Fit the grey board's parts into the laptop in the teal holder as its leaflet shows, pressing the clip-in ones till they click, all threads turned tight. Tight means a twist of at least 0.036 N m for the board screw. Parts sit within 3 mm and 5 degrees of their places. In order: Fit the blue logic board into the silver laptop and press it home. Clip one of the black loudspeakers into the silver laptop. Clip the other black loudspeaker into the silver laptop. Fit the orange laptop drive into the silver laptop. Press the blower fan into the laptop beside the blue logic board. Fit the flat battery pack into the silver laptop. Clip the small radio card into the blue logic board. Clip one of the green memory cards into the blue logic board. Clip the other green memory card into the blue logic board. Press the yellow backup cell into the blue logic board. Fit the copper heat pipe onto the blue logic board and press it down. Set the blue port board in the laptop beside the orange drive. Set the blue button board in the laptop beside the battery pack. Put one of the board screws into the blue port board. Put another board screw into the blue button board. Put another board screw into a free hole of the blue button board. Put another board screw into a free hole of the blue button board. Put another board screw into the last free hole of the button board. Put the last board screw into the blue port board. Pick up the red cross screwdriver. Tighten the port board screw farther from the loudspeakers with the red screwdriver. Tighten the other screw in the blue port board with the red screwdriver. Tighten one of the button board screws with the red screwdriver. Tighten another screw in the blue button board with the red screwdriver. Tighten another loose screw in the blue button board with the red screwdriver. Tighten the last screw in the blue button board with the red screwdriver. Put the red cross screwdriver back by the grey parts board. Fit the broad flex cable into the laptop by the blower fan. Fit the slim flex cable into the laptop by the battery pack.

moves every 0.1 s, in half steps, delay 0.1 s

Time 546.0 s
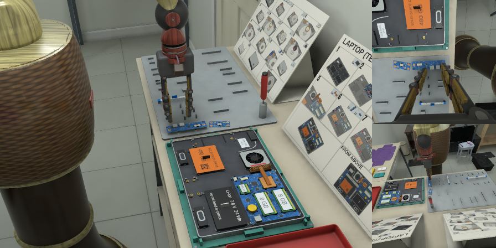C534 R488655495500600499402500479042e458485494

hold
hold
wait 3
R498498496
R500498494
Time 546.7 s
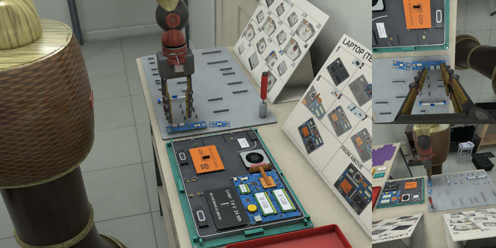C534 R488656495500600499402500479042e458486494

hold
hold
hold
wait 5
R496504499
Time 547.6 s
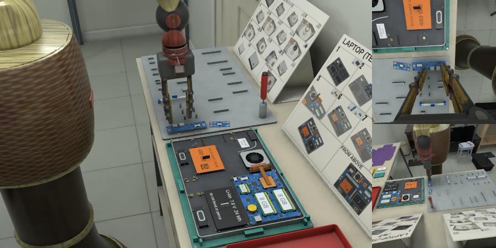C534 R488656495500600499402500479042e458486493

R494512500
R493520502
R494524500500498500500
R494520500
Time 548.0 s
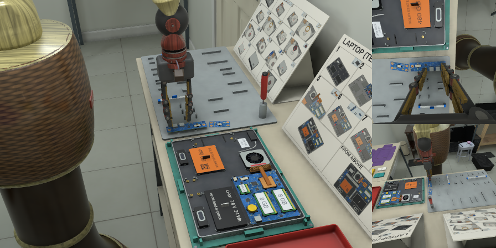C534 R488659495500600499402500479042e460488494

R496514499
R499506499
hold
hold
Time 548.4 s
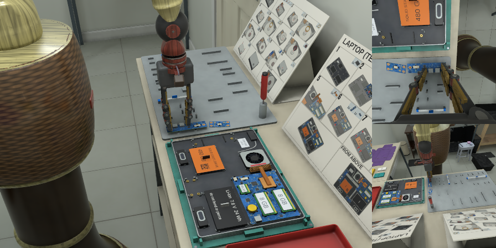C534 R487662495500600499402499478042e462491494

R499498499500500500484
hold
hold
hold
R496498499
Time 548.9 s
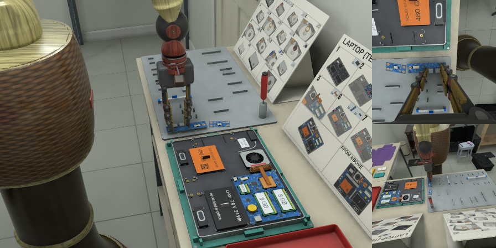C534 R487663495499600499402499478033e462491494

hold
hold
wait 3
R499484499
R501470496
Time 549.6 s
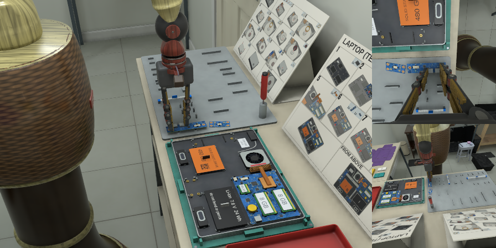C534 R487663495499600499402499478033e462491494

R511454486
R523450472
R545460452
R560478436
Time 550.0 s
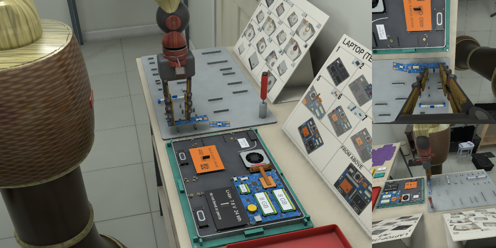C534 R489655493500600499402500478033e458485492

R560496436
R551504446501502499500
R537510461
R525514471
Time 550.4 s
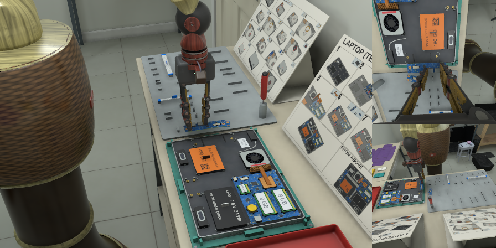C534 R502653481499600500402499479033e462487484

R512518484
R505516491
R500512497
R500506500
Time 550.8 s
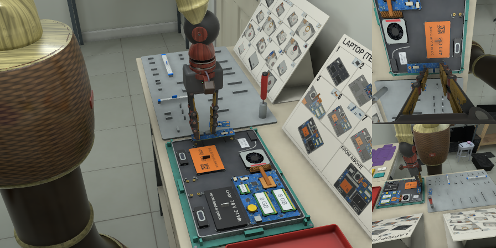C534 R505657476500600500402500479033e465491481

R499502501
hold
R497498500
hold
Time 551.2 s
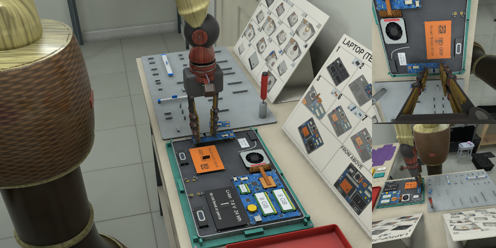C534 R506659476500600500402500479033e465492481

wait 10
R497500503
R499504504497498500500
R499506504
R499506501497500500500
R497506500
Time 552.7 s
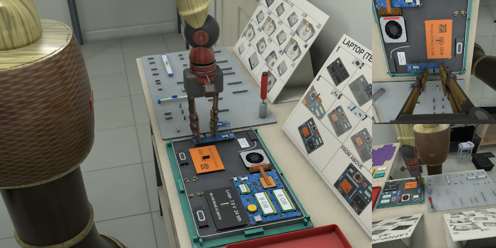C534 R506660477500600499402500478033e466493482

R497504500
R499504499
R497504500
hold
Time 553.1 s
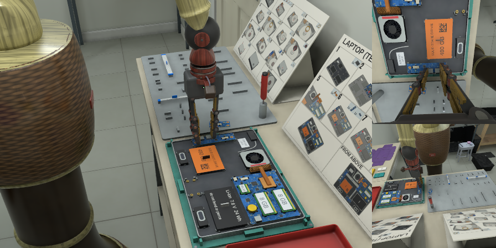C534 R506661477500600498402499478033e467494482

hold
R497496500
hold
hold
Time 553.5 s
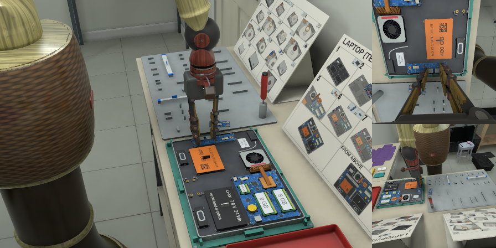C534 R506662477500600498402499478033e467494482

hold
R499498501500500500510
R499498501500500500506
hold
hold
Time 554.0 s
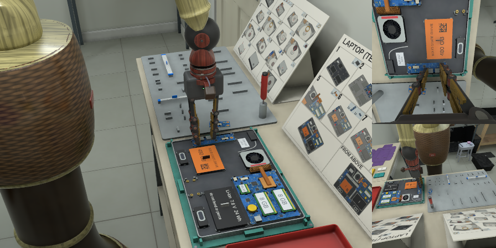C534 R506662477500600498402499478033e467494482

hold
hold
hold
hold
R497484500500500500497
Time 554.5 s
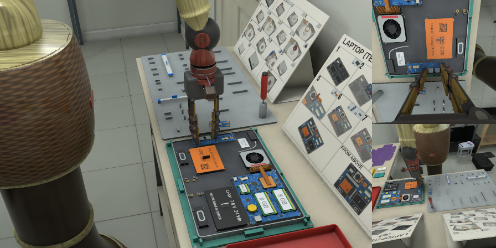C534 R506662477500600498402499478039e467494482

R497472500500502500500
R505458510500514497500
R508458521501530496500
R515466531503552494500
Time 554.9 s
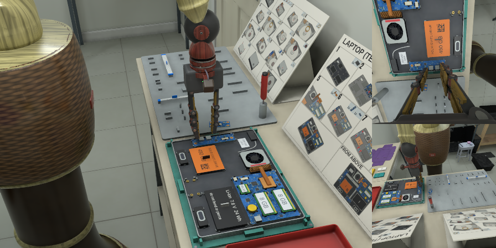C534 R506656478501600498401500485036e465491483

R515480534504572496500
R518490533505582494500
R518492531507586496500
R514496529508586494500
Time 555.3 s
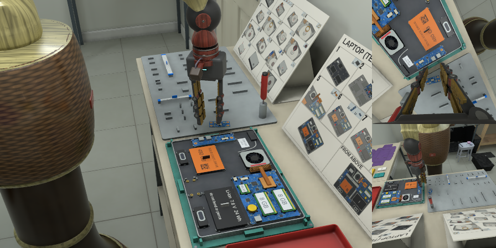C534 R510653485504600499406504535036e463487487

R514496529508586494500
R512498531510586495500
R515498531510584495500
R513500527510578495500
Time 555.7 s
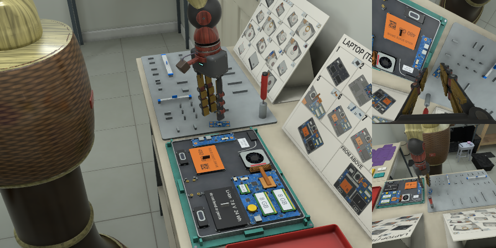C534 R513653492508600501445503583036e463487490

R513500527510568495500
R511502524508556497500
R509502520507544498500
R508506515507530498500
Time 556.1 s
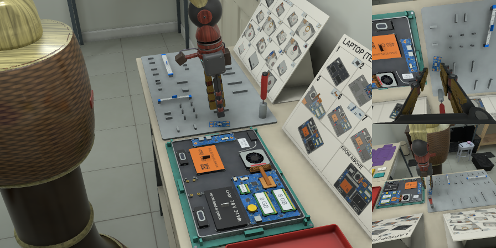C534 R516654497511599502488499599036e465488493

R507508513504520498500
R503508506
R501506501
R499504499501500499500
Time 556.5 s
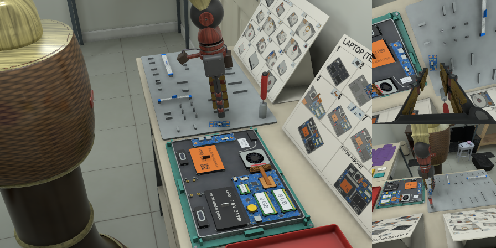C534 R518656499512599503500497600036e466490495

hold
R500498497
hold
R499498499
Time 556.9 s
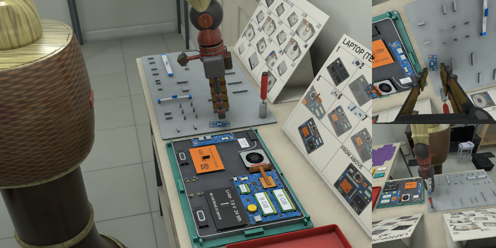C534 R518656499513599503500497600036e466491494

hold
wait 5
R500504497
R501514496
R501526496
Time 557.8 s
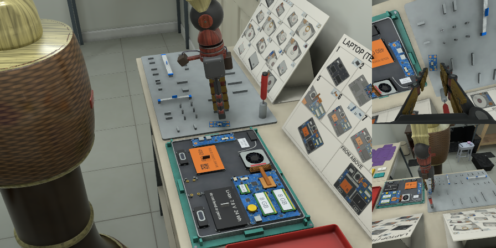C534 R518657499513599503500497600036e467491494

R501532496
R501528496
R501518499
R500510500
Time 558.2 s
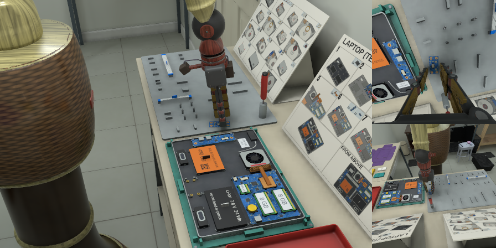C534 R519663499512599503500497600036e470497494

R497506500
R499502499
R499500499500502500488
hold
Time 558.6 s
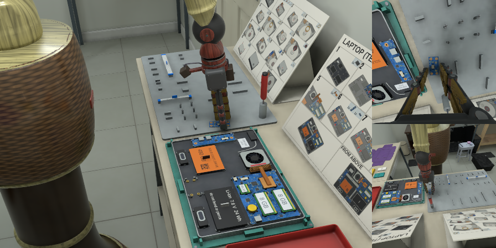C534 R519665499513599503500497600036e471498494

hold
hold
hold
hold
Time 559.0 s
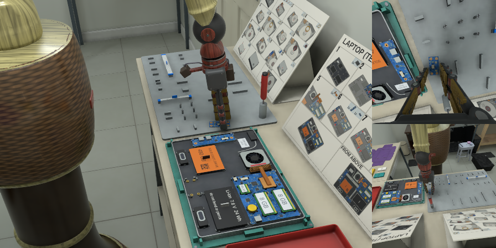C534 R519665499512599503501497600032e471498494

R497500497
hold
hold
hold
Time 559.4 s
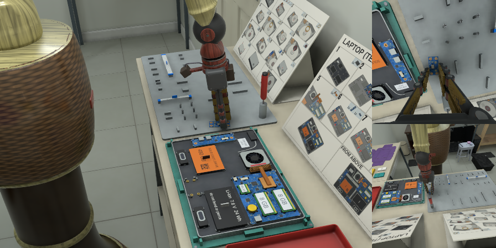C534 R519665499512599503501496600026e471498494

R497484497
R496468493499498499500
R491448475499492499500
R480442451499482501500
R475452424497460503500
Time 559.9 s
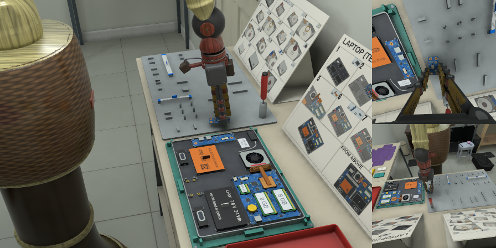C534 R519660497513599503499497600026e468494493

R471470406497440506500
R469484402497426506500
R472490405496420504500
R472496410496418504500
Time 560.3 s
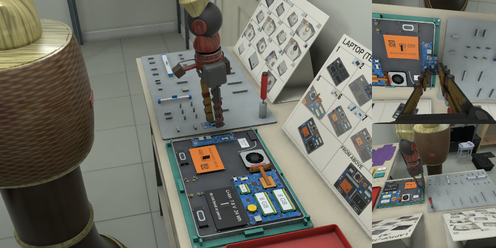C534 R513653480508599506462498592026e461489481

R471498415499416504500
R471498415500416503500
R471498415501418501500
R469500413501420501500
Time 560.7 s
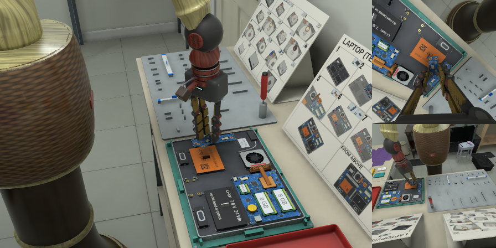C534 R507652462502600509417496555026e458490469

R469500413501422501500
R472502419501432501500
R475504427503444500500
R477508440503458500500
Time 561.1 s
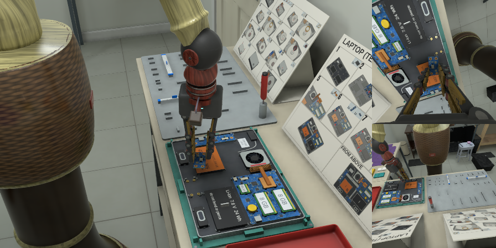C534 R502653445496599511400495504026e456493459

R480510451501470501500
R485512466500482500500
R491514480499490499500
R493512493
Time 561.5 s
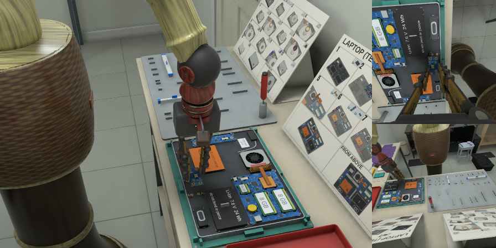C534 R498655434493599512402495481026e456496452

R496508502499498501500
R497504503
hold
hold
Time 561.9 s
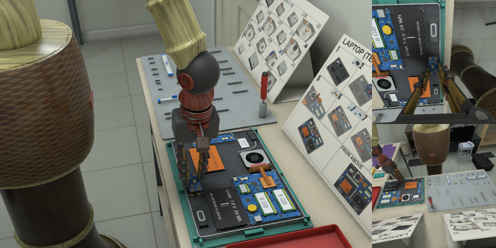C534 R497658433492599512403495478026e456498451

hold
hold
hold
hold
R497496503
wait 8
R497502503499502499500
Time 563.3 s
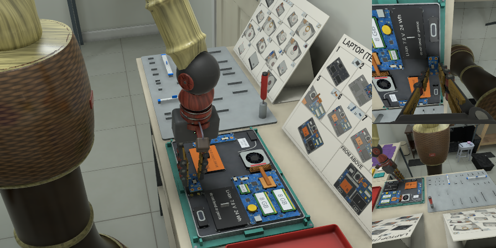C534 R497658433492599512402495479026e456498451

R497506503500502497500
R494508503
R496506502
R497506503499502499500
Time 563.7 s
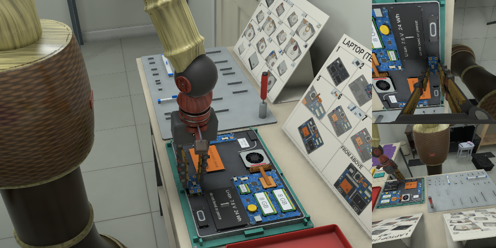C534 R497660433493599512402496479026e456499450

R499504501
R497502503
R499502501
hold
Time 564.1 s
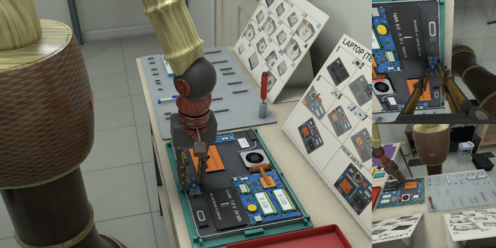C534 R497661433494599511402496480026e457500450

hold
R500498500501498499508
hold
hold
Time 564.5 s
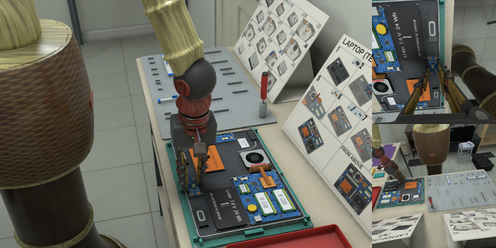C534 R497662433493599512402496480026e457500450

R501498501499500499500
hold
R499498501
hold
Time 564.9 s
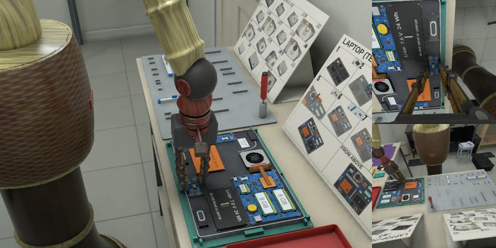C534 R497662433494599511402496480034e457500450

hold
hold
hold
R497484500500500500481
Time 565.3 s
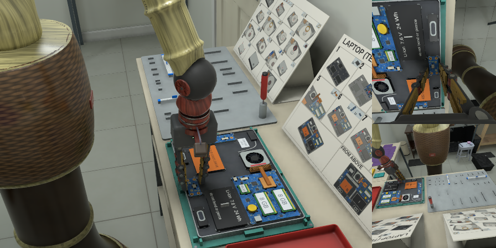C534 R497662433494599511402496480034e457500450

R497470506500502500500
R501458528497510500500
R500458558496520502500
R501468589494536503500
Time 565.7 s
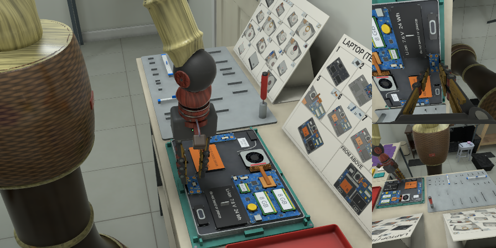C534 R497657436494599511401496484027e455497452

R503482605496550504500
R504492606494560503500
R504496600493566504500
R504496598494570503500
